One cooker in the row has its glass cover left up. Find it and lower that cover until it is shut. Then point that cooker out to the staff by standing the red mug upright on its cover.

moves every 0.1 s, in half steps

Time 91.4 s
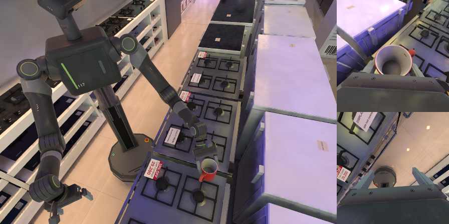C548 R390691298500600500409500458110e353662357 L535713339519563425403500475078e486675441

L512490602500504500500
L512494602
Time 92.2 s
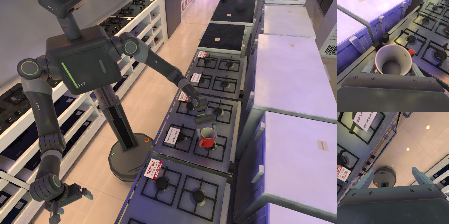C548 R390691298500600500409500458110e353662356 L541712385516563424402500479078e494674488

L512508600500504500500
L510518588
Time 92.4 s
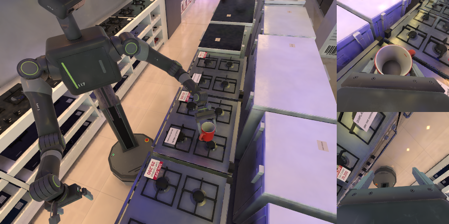C548 R390691298500600500409500458110e353662356 L543714396515563424402500481078e496670498

L508530572500502500500
L503536545
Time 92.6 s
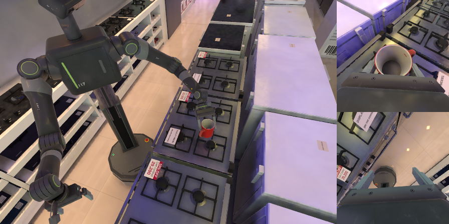C548 R390691298500600500409500458110e353662356 L544718403514563424402500481078e495667504

L499536519
L497528505
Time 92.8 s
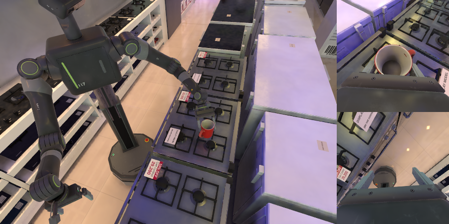C548 R390691298500600500409500458110e353662356 L544722404514563424402500481078e494669504

L496518501
L497508503
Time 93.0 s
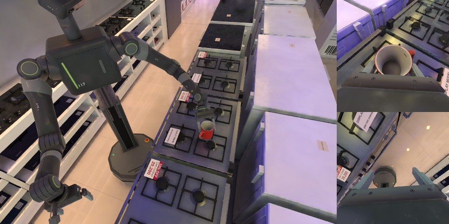C548 R390691298500600500409500458110e353662356 L544724404514563424402500481078e493670503

hold
hold
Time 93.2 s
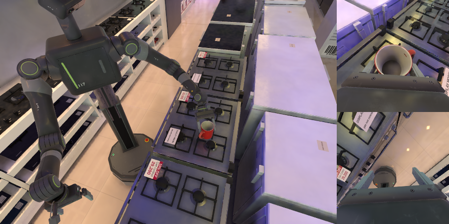C548 R390691298500600500409500458110e353662356 L544725404514563424402500481078e493670503

L496494501
hold
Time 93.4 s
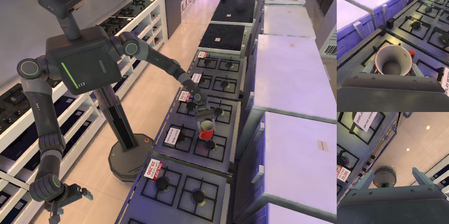C548 R390691298500600500409500458110e353662356 L544724404514563424402500481078e493670503

L498496501500500500532
hold
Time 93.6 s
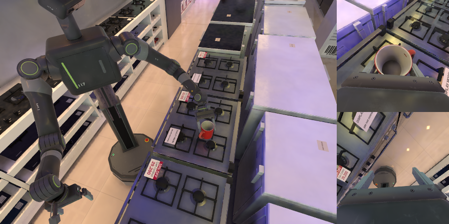C548 R390691298500600500409500458110e353662356 L544725404514563424402500481078e493670503

L496496501
hold
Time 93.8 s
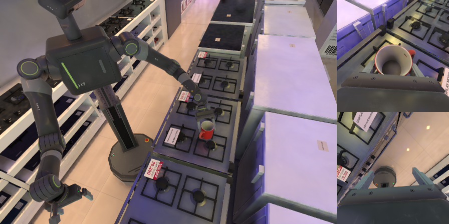C548 R390691298500600500409500458110e353662356 L544724404514563424402500481082e493670503

hold
hold
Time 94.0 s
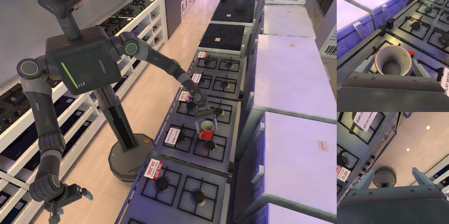C548 R390691298500600500409500458110e353662356 L544724404514563424402500481110e493670503

hold
hold
L497496503
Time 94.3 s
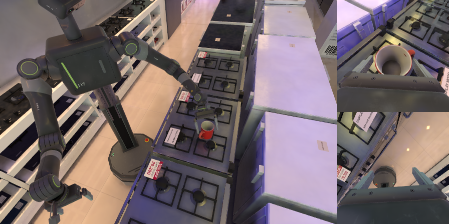C548 R390691298500600500409500458110e353662356 L544724404514563424402500481110e493670503

L495486514
L492474527
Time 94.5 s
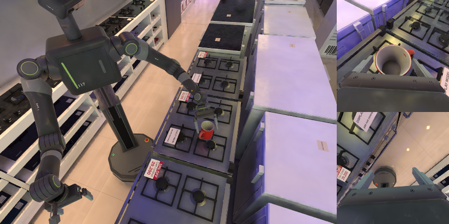C548 R390692298500600500409500458110e353662356 L543723405514563424402500481110e493669505

L491460544
L489448554
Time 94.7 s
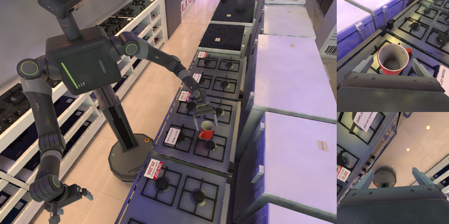C548 R390691298500600500409500458110e353662356 L543719410514563424402500481110e494665511

L487440561
L485438562
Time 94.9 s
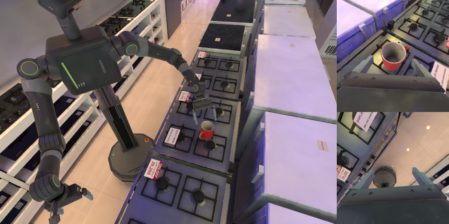C548 R390691298500600500409500458110e353662356 L542713417515563424402500481110e497656519

L485440555
L488444549
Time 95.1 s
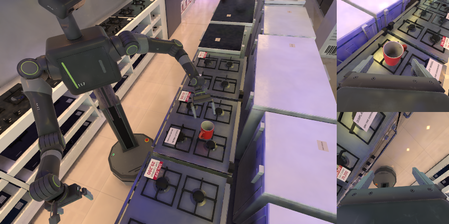C548 R390691298500600500409500458110e353662356 L540706423514563424402500481110e500644525

L491458535
L493472522
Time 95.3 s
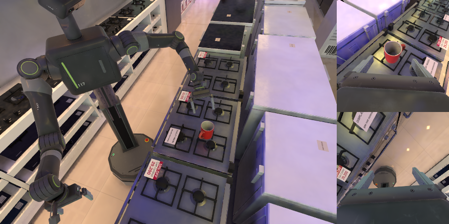C548 R390691298500600500409500458110e353661356 L539701427514563424402500481110e502634528

L497484511
L497494505
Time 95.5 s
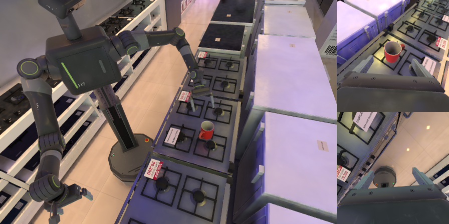C548 R390691298500600500409500458110e353661356 L539700428514563424402500481110e503630529

hold
hold
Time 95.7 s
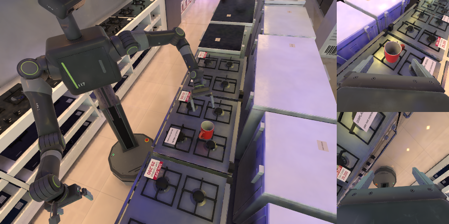C548 R390691298500600500409500458110e353661356 L539700428514563424402500481110e503630529

hold
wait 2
L498498501
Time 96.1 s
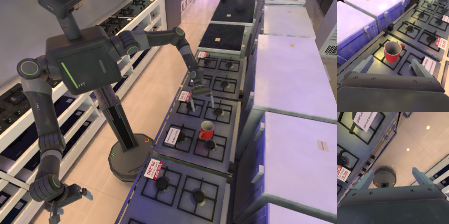C548 R390691298500600500409500458110e353662356 L539700428514563424402500481110e503630529

hold
L499498502
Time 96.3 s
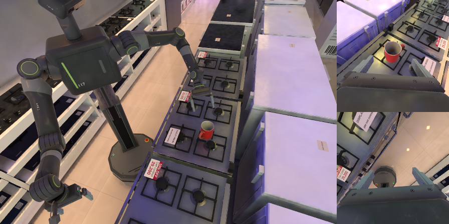C548 R390691298500600500409500458110e353662356 L539700428514563424402500481110e503631529

hold
hold
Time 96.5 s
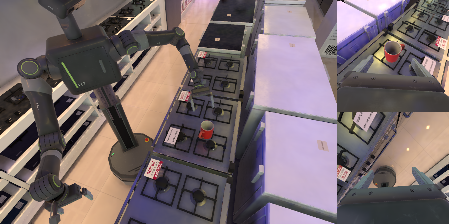C548 R390691298500600500409500458110e353662356 L539700428514563424402500481110e503631529

hold
hold
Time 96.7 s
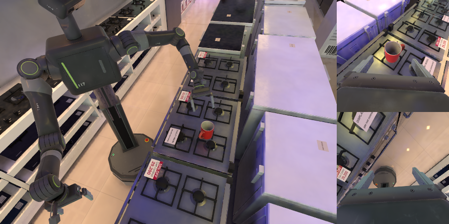C548 R390691298500600500409500458110e353662356 L539700428514563424402500481110e503631529

hold
hold
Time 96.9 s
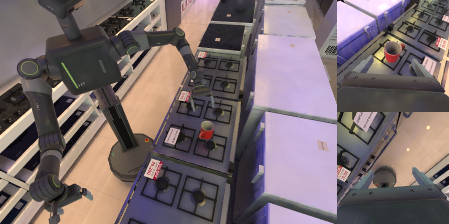C548 R390691298500600500409500458110e353662356 L539700428514563424402500481110e503631529

hold
hold
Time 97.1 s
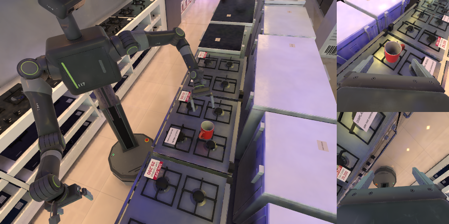C548 R390691298500600500409500458110e353662356 L539700428514563424402500481110e503631529

done
